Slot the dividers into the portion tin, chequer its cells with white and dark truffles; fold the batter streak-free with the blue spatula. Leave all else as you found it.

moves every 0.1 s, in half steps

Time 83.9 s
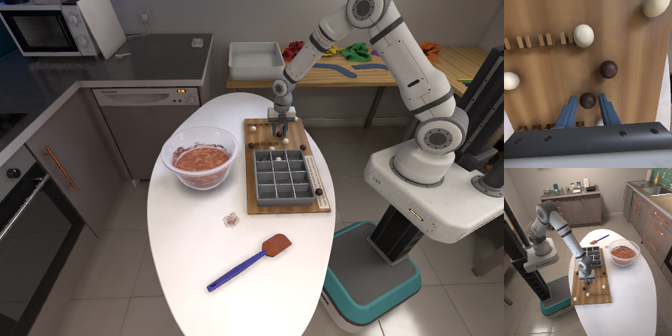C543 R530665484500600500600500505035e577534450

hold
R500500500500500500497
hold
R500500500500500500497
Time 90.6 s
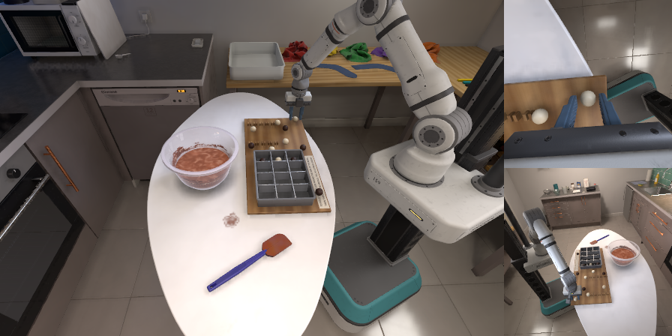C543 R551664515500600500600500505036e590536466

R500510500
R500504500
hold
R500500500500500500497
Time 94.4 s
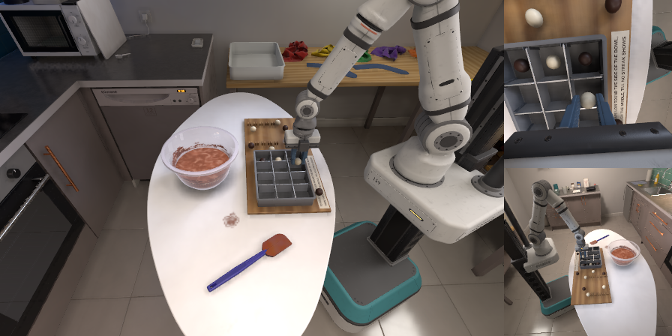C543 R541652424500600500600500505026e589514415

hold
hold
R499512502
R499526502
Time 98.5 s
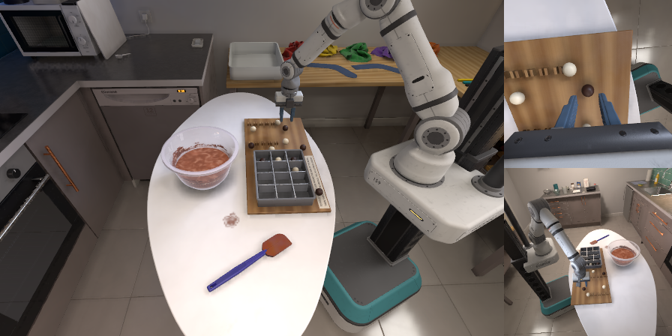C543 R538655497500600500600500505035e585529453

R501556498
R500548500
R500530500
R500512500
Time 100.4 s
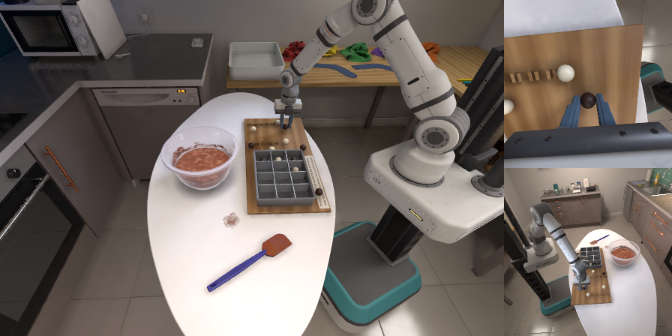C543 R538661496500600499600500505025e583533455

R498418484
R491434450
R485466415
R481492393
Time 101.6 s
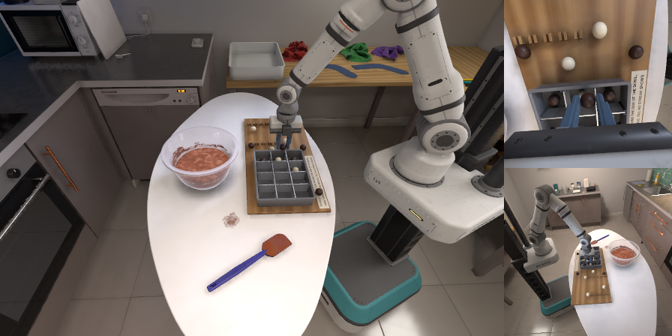C543 R529650441500600500600500505025e583519423

R485504401
R487504424
R491502450500500500500
R497500477
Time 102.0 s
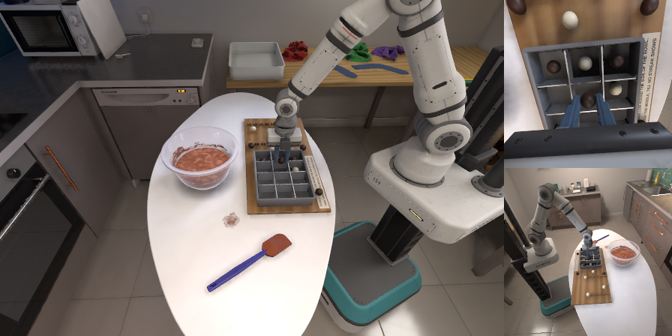C543 R526651425500600500600500504025e581519415

hold
hold
hold
hold
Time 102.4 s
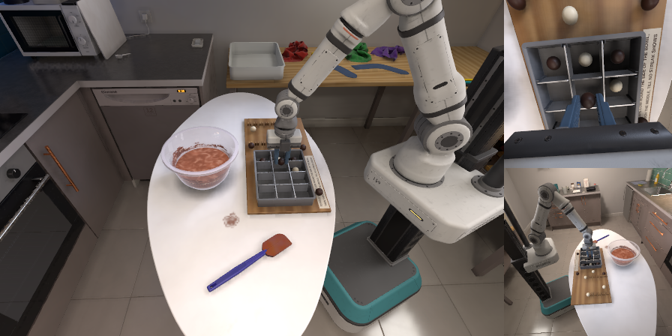C543 R526651424500600500600500505025e581518415

R500514500
R500528500
R500544500
R500552500
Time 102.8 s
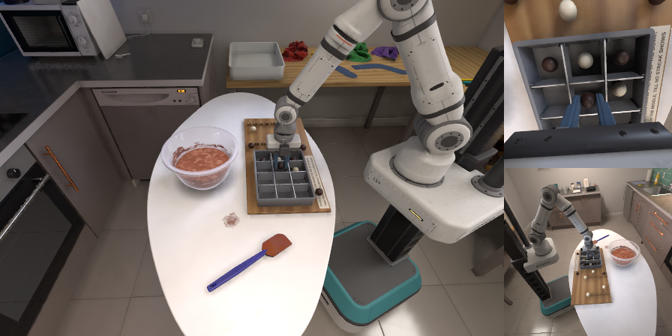C543 R526658424500600500600500505025e577521415

R502544501
R500526500
R502510501
R500502500500500500506
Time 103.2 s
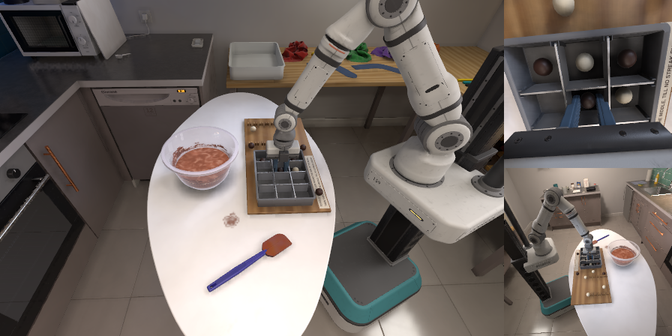C543 R526663424500600500600500505025e573525416

hold
hold
hold
R500498500
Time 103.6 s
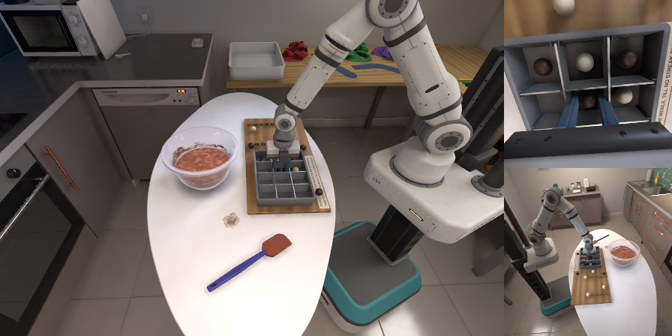C543 R526663424500600500600500505031e573525416

R500488500
R499472502
R500444504
R498428514
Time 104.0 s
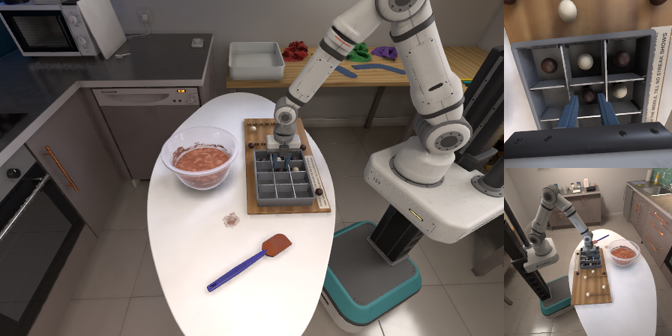C543 R526655424500600500600500505031e577522416

R491444544
R485474579500500500504
R481498599
R482506601
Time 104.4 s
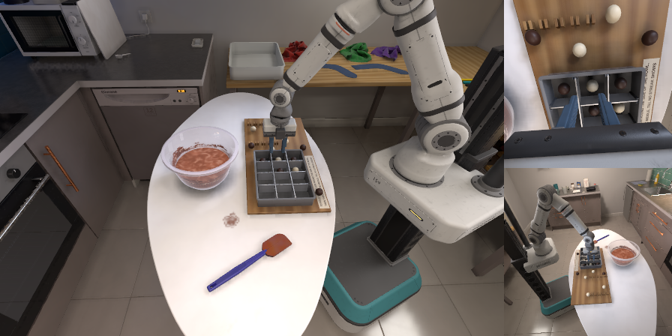C543 R523650440500600500600500504035e580520422

R484510596
R483510589
R488510567
R492506542
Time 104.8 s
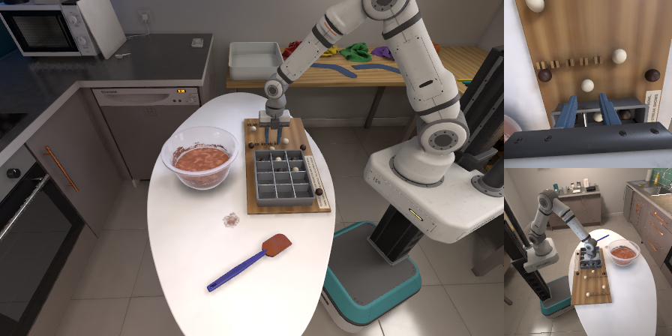C543 R520652456500600500600500505035e577525431

R496502518
hold
hold
hold
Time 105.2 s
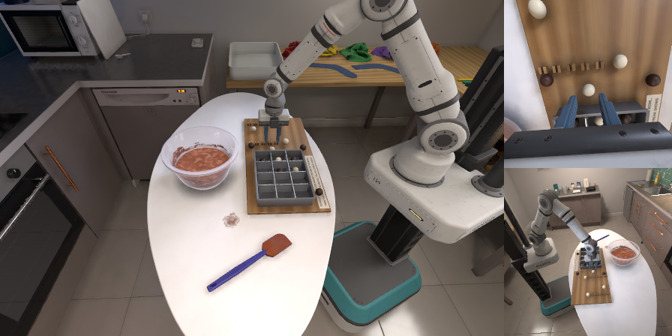C543 R520652458500600500600500505035e577525432

R501512498
R502528496
R503548497
R503556497
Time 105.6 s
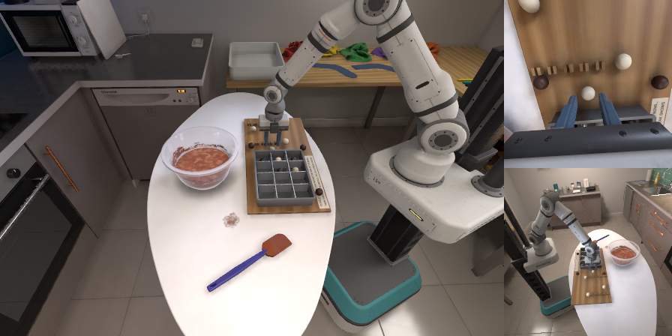C543 R520659457500600500600500505035e574528433

R503548499
R500528500
R500512500
hold
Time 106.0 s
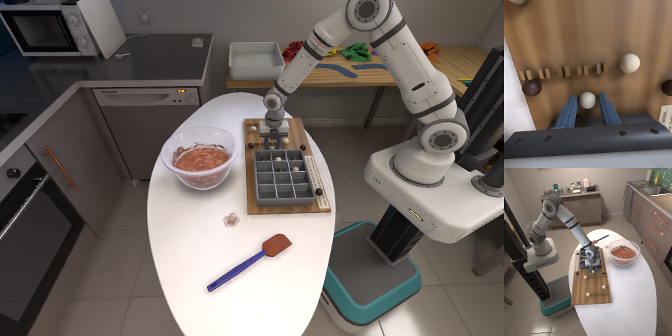C543 R520664457500600500600500505035e571531435

hold
R500498500500500500497
R500498500500500500496
hold
R500500500500500500497
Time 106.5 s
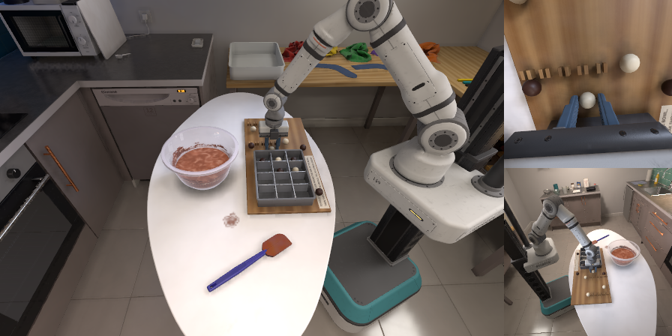C543 R520664457500600500600500505031e571531435

hold
R500500500500500500497
hold
hold
hold
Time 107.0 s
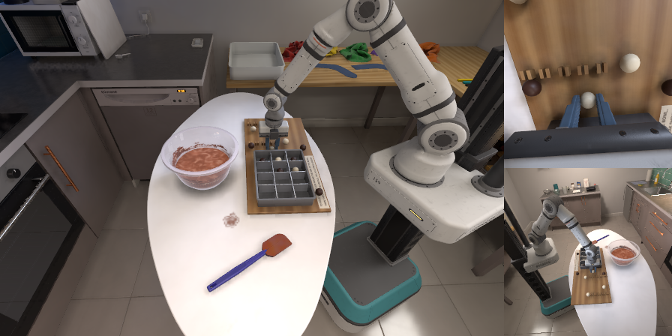C543 R520664457500600500600500505026e571531435

hold
R500486500
R500468500
R499440497
R498422490
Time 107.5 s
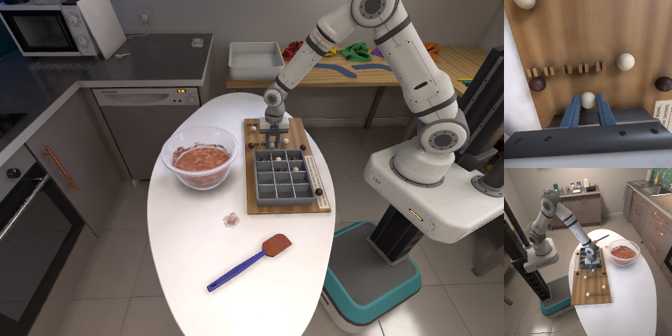C543 R520658457500600500600500505026e574528433

R488436458
R481464424
R473492403
R473504398
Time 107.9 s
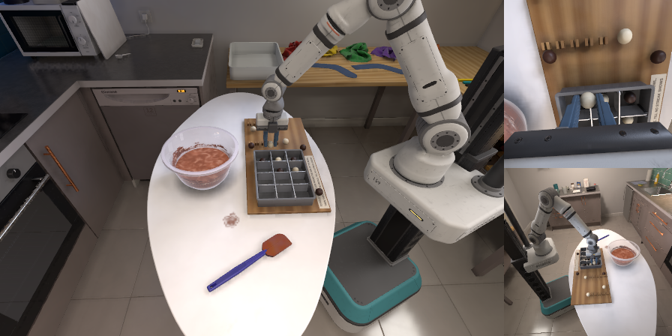C543 R516649444500600500600500505026e577523425

R474510401
R477510409
R482508431
R489504456
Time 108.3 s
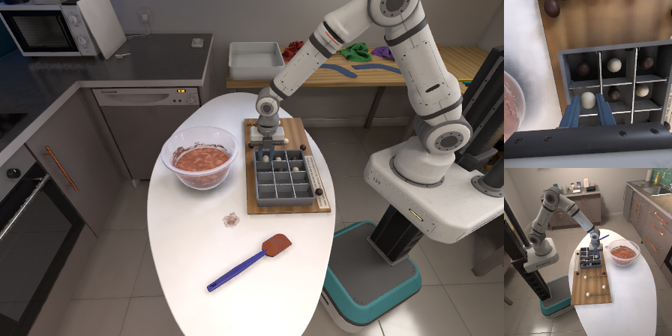C543 R512651425500600500600500505026e573524416

R494500480
hold
R500500500
hold
R500502500
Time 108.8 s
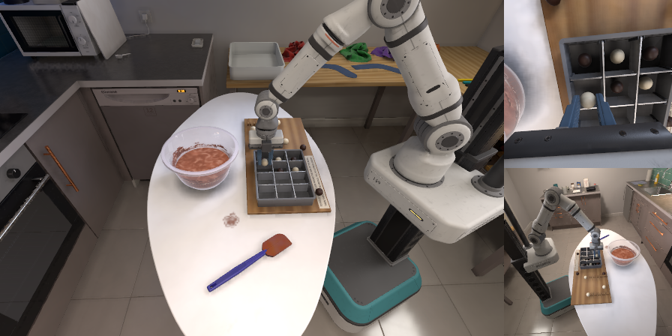C543 R511651423500600500600500505026e573524415

R499512502
R501526503
R502542501
R502552501
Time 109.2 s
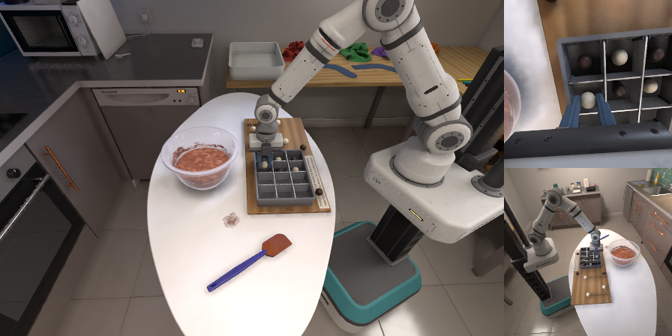C543 R511656423500600500600500505026e570527415

R500544500
R500528500
hold
R500502500500500500505
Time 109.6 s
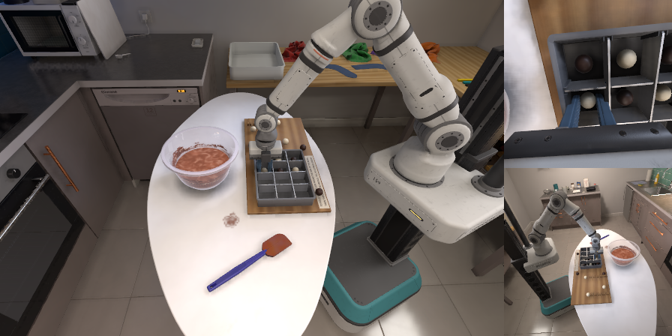C543 R511663423500600500600500505026e566530416

hold
hold
hold
R500498500
R502484501
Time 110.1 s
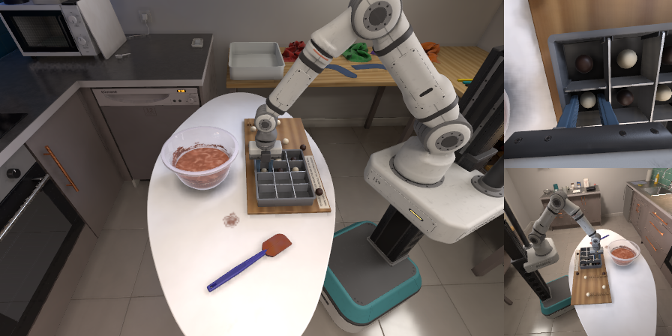C543 R511663423500600500600500505031e566530416

R501464503
R497438512
R492424527500500500504
R481446562
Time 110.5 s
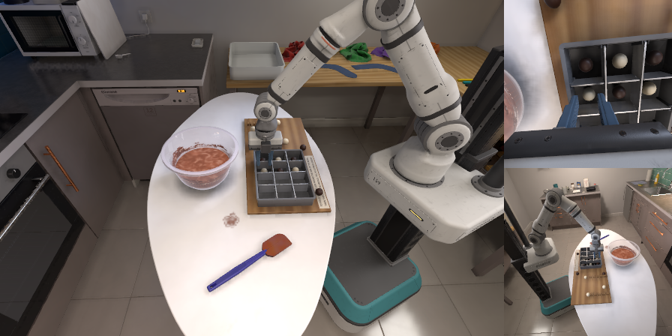C543 R510652426500600500600500505031e572525416

R472480593
R467506610
R466512612
R470510607
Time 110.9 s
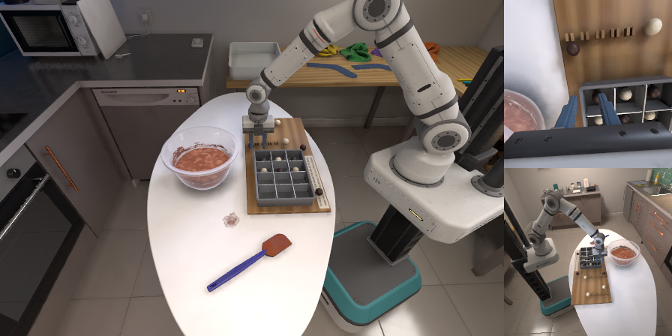C543 R504650446500600500600500505035e570529426

R471508601
R477506577
R486504551
R494502524
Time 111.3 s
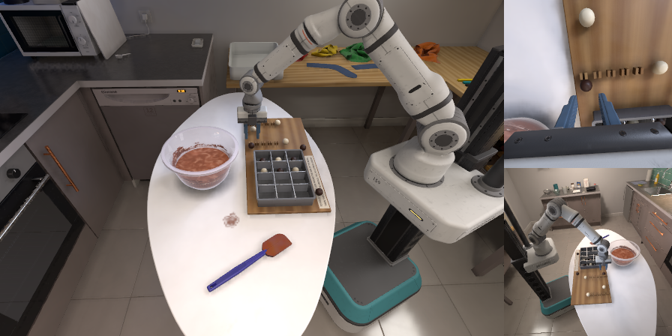C543 R500652463500600500600500505035e567536435

hold
hold
hold
R500500500
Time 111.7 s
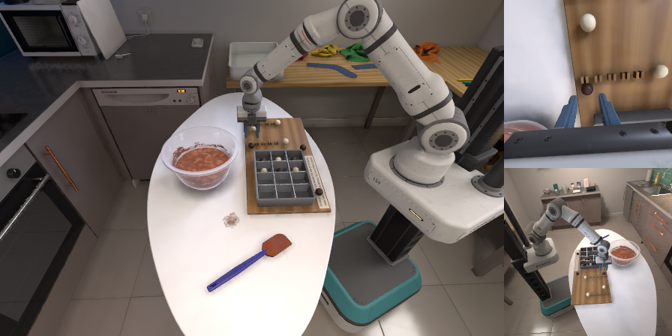C543 R499652464500600500600500505035e566536435

R500502500
R498514499
R498530499
R498548499
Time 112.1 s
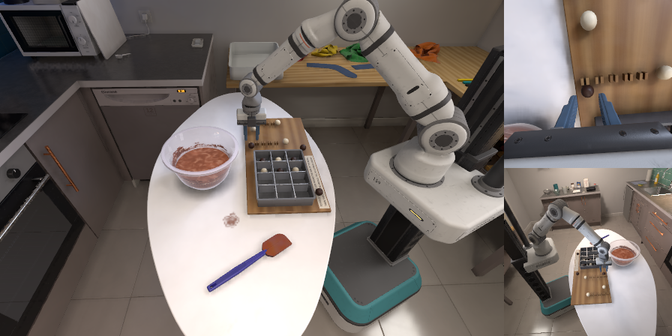C543 R499656464500600500600500505035e565538436

R498556499
R500546500
R500528500499500502500
R500512500
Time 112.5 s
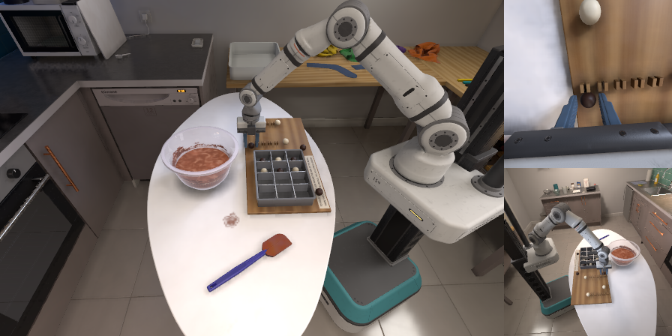C543 R499664463500600500600500505035e562542437

hold
hold
R500500500500500500497
hold
R502500501500500500496
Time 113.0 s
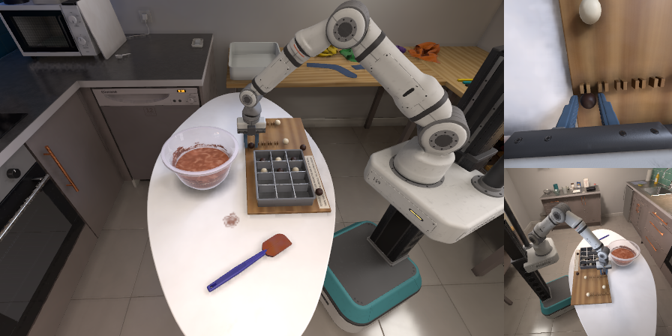C543 R499664463500600500600500505032e561543437

hold
R500498500500500500497
hold
R500500500500500500497
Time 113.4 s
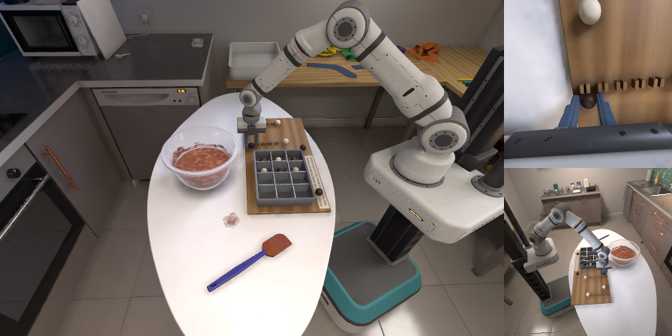C543 R499664464500600500600500505028e562543437

hold
hold
hold
R500486500
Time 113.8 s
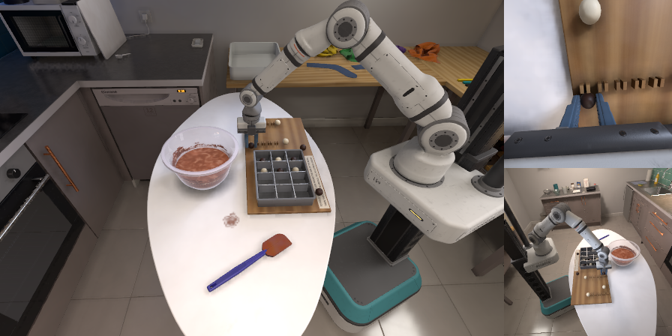C543 R499664463500600500600500505025e562543437

R500470500
R501440498
R502424490
R510434458
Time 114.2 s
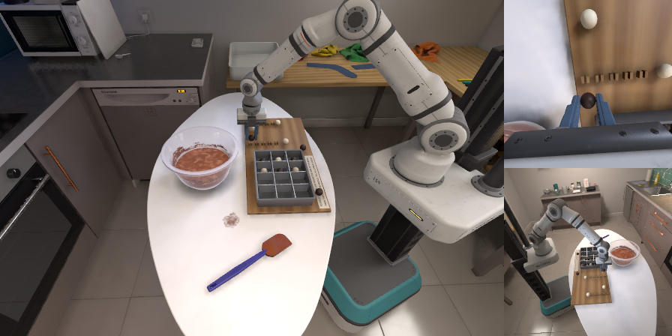C543 R499652462499600500600501504025e566537435

R518462425
R521486402
R522498396
R524506397
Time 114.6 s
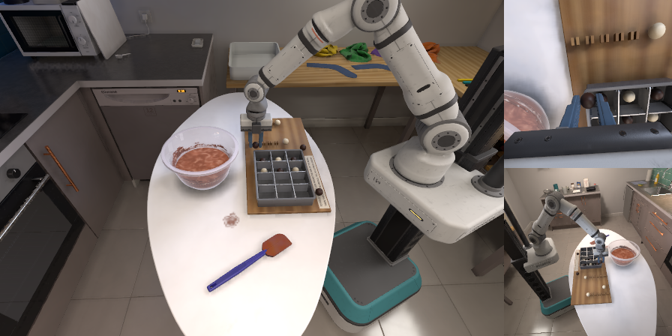C543 R504649442499600500600501505025e570529425

R525506395
R525506395
R524506397
R523506403
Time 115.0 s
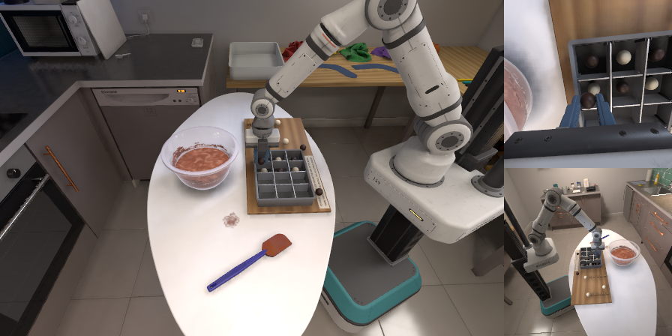C543 R508651421499600500600501505025e572525415

R521504409
R517504431
R510502457
R504502480
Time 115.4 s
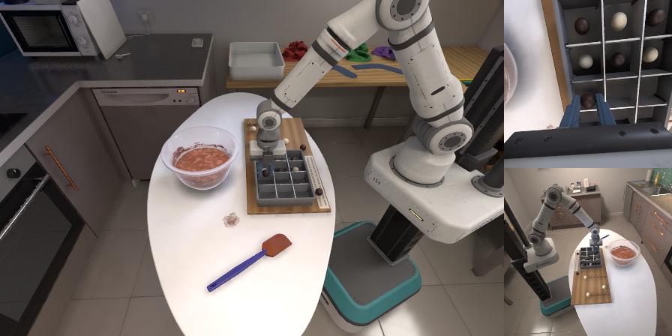C543 R511652408499600500600501505025e573524408

hold
hold
hold
R502512501501500498500
R504526502
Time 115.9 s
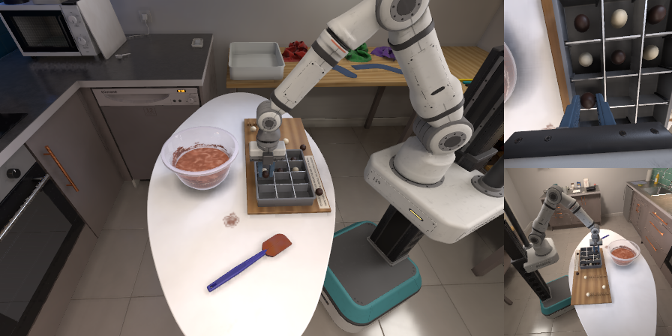C543 R511652408500600500600500504025e573524407

R502542501
R502548501
R502542501
R500526500
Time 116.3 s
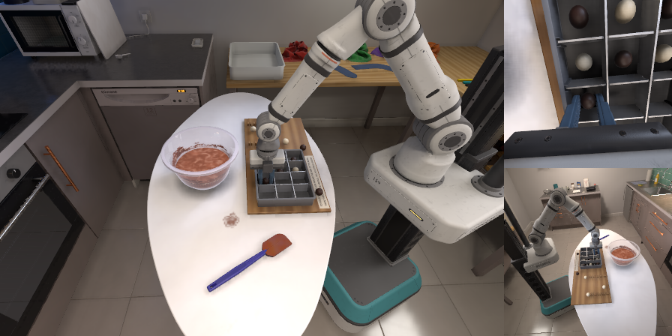C543 R512661408501600500600499505025e567529407

R500510500
R500502500500500500506
hold
hold
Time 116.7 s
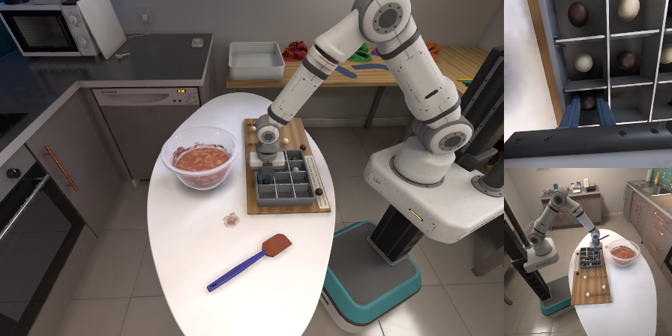C543 R512663408501600500600499505029e566530407

hold
R500498500
R500484500
R499466502
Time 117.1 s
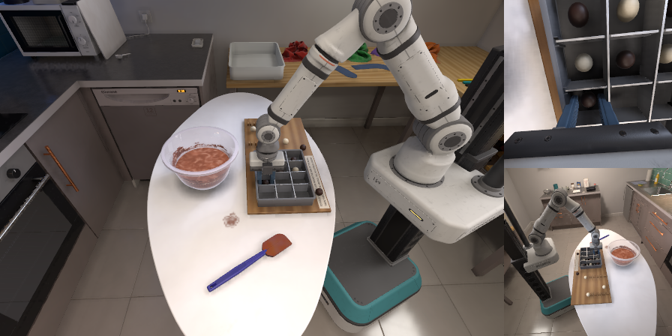C543 R512662408501600500600499505031e567529407

R498440510
R498424525500500500504
R494440558
R491474590
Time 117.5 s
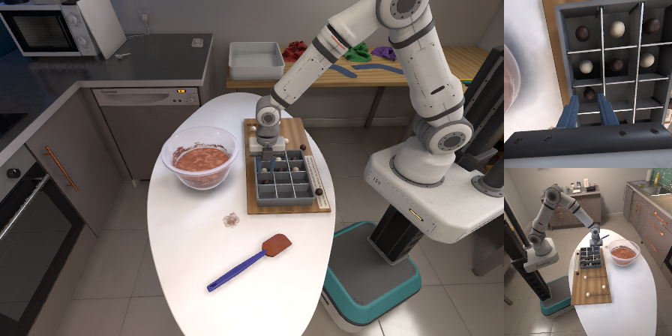C543 R511649414500600500600500505033e574523410

R486498610
R485504614
R487504613
R487504613
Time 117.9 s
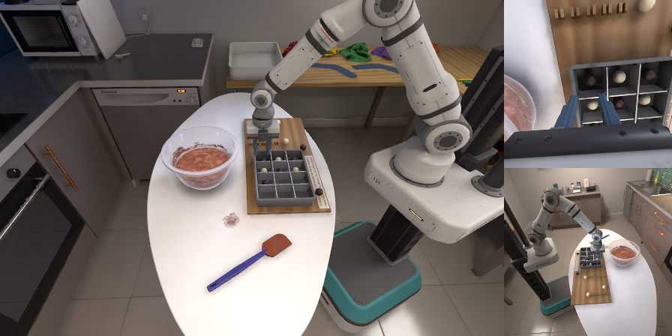C543 R508649436501600500600499504035e572526421

R486504612
R486504612
R486504612
R487506613
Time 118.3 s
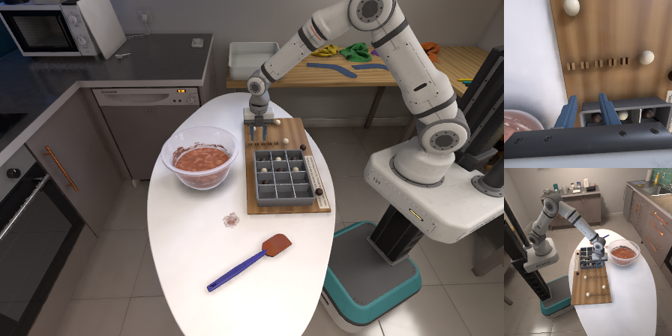C543 R505650460501600500600499505035e570531433

R487504613
R486504610
R486504605
R489504600
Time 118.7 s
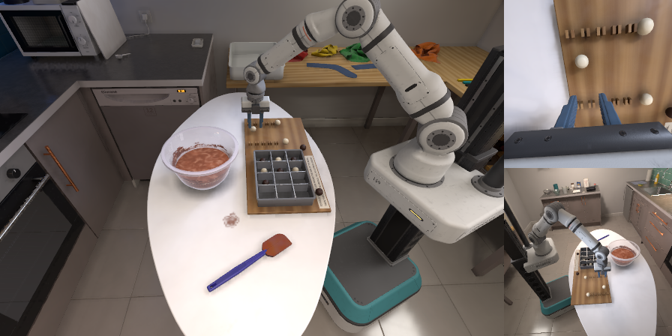C543 R503651482501600500600499505035e568539445

R492504577
R493502550
R497500523
hold
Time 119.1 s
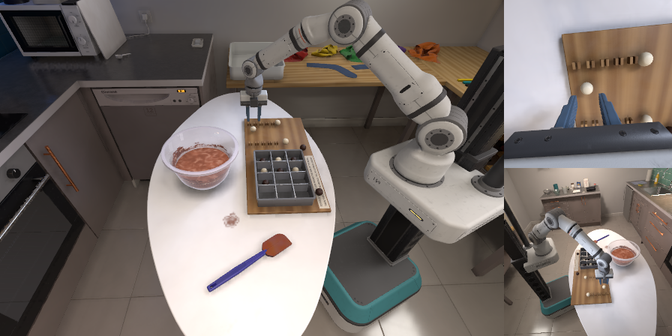C543 R501651494501600500600499505035e567545451

hold
hold
hold
hold
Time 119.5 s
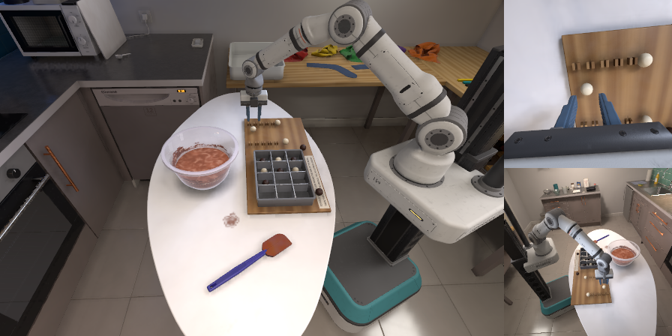C543 R501651494501600500600499505035e567544451

R498514499
R496530498499500502500
R496550498
R498558499
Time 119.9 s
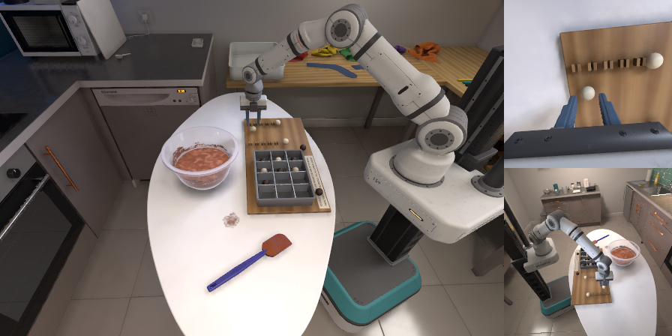C543 R501658494500600500600500505035e566547452

R499550497
R498530499
R500512500
hold
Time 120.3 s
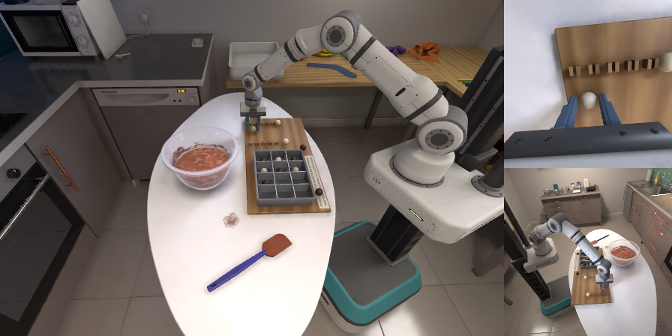C543 R501664494500600500600500505035e564551453

hold
R500500500500500500497
hold
hold
R500498500500500500497
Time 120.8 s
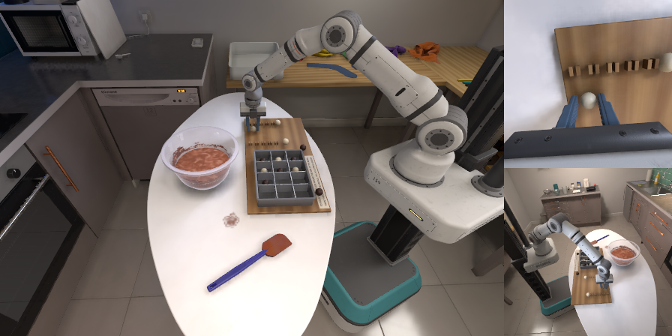C543 R500664494500600500600500505032e564551453

hold
R500500500500500500497
hold
hold
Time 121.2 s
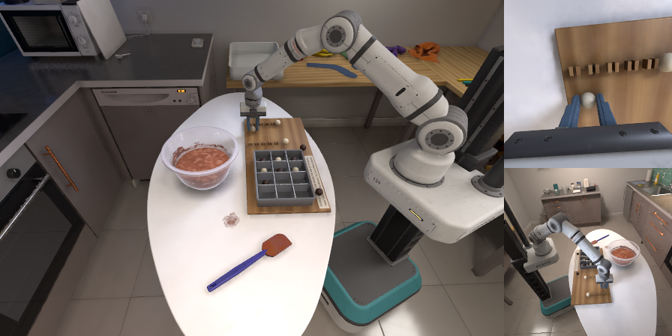C543 R500664494500600500600500505027e564551453

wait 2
R500484500
R501464498
R503432493
R507416479
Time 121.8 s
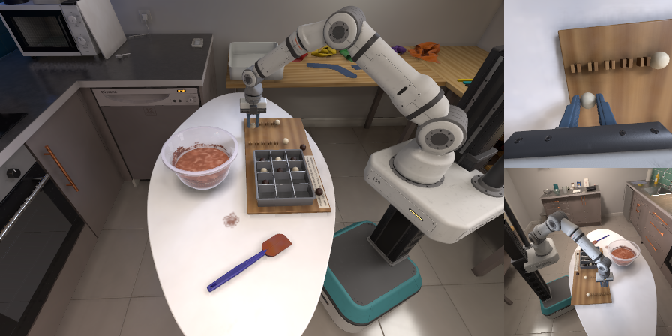C543 R501657493500600500600500505027e566547452

R515434446
R526470411
R533496390
R534502388
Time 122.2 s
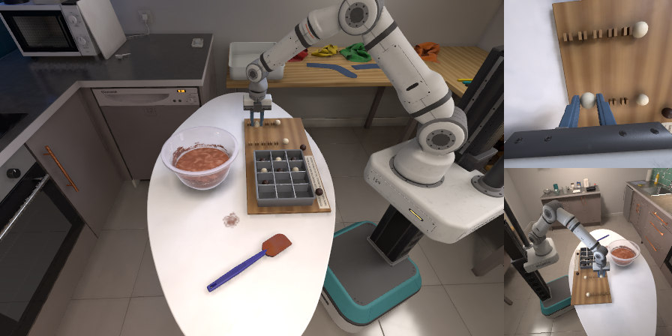C543 R505649478500600500600500505027e571535442

R534502388
R534502388
R534504388
R533504390
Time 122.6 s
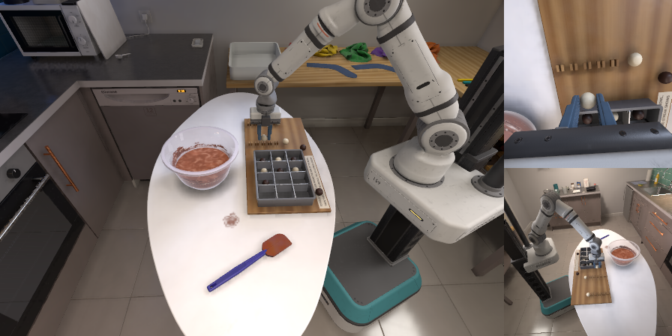C543 R512650454500600500600500505027e574527430

R533504390
R534504388
R534504388
R534504388
